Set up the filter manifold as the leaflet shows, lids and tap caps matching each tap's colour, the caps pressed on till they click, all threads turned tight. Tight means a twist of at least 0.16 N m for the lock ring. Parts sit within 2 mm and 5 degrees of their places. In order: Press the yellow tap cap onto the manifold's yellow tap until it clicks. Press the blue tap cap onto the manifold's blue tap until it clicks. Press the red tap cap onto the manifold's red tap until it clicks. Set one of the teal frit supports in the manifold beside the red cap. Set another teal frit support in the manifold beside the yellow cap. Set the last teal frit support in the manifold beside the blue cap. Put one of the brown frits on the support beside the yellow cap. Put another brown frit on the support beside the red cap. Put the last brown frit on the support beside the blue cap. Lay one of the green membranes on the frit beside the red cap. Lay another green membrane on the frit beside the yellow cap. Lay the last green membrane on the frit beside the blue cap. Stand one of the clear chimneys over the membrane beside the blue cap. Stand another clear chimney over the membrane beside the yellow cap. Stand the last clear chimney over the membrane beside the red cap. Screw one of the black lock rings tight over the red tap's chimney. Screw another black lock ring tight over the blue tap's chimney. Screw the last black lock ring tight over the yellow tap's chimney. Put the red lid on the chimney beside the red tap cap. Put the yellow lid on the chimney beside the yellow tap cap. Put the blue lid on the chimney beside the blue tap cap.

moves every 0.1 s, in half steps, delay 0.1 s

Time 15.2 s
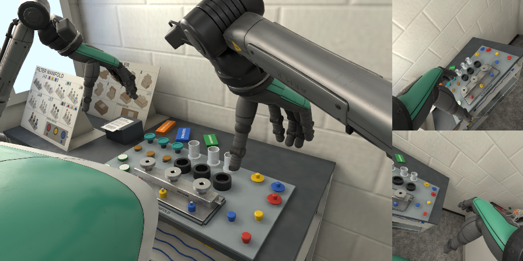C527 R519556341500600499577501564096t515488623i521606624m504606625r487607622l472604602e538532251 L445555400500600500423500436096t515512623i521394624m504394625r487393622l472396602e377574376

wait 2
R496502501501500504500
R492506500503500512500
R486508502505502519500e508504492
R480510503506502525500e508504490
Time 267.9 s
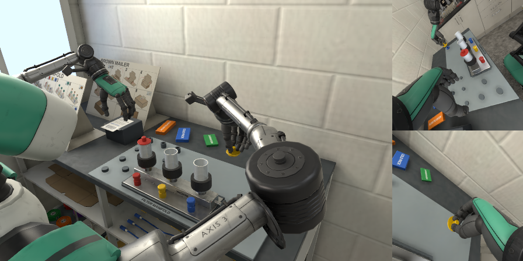C527 R518605428500600500557500582005t515536624i521557626m504556626r487550621l472552610e525559323 L424594470500600502409499542070t515496625i521411625m504410626r487410622l473410609e348565426

R382462482
R382468482
R385474483
R395482484e467472526
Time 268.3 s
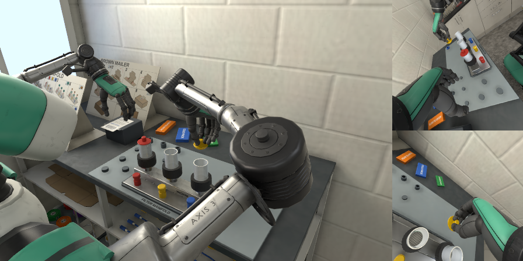C527 R493597424501600500557500582005t516537624i521557625m504556626r487550621l472552610e519551327 L424594470500600502409499542070t515496625i521411625m504410626r487410622l473410609e348565426

R418492486e472478520
R444500490e481488515
R473504495t500511497i500493498
Rt499507498i500495499
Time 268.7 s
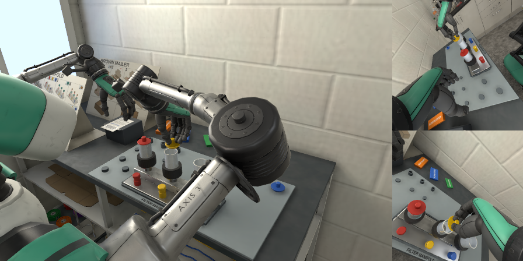C527 R475595421501600500557500582005t516537624i521557625m504556626r487550621l472552610e513547332 L424594470500600502409499542070t515496625i521411625m504410626r487410622l473410609e348565426

hold
hold
R501504497
R500512496
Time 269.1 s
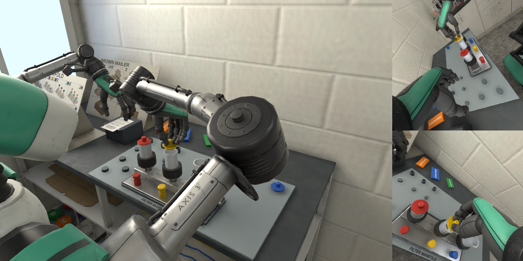C527 R474595421500600499557500582005t515536624i521556626m504556626r487550621l472552610e513547332 L425594470500600502409499542070t515496625i521411625m504410626r487410622l473410609e348565426

R500516496
R502516499
R502516499
R500514500
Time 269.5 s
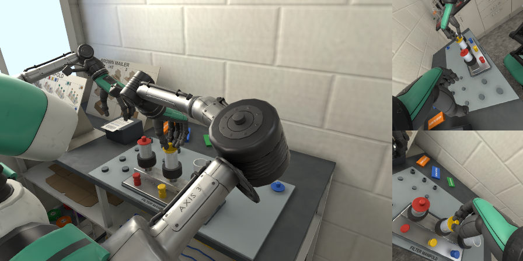C527 R474598420500600499557500582005t515536624i521556626m504556626r487550621l472552610e514548332 L424594470500600502409499542070t515496625i521411625m504410626r487410622l473410609e348565426

hold
hold
hold
Rt500504499i500498499m500498499
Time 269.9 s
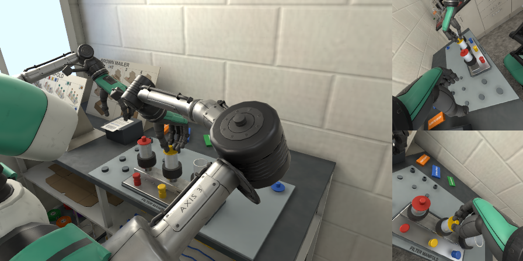C527 R474600420500600499557500582005t515536625i521556626m504556626r487550621l472552610e514549332 L424594470500600502409499542070t515496625i521411625m504410626r487410622l473410609e348565426

Rt501500500i500499500m500499500
Rt500499500i500501500m500501500r500501500l500501500
Rt500499500i500502500m500502500r500502500l500502500
Rt500498500i500503500m500503500r500503500l500503500
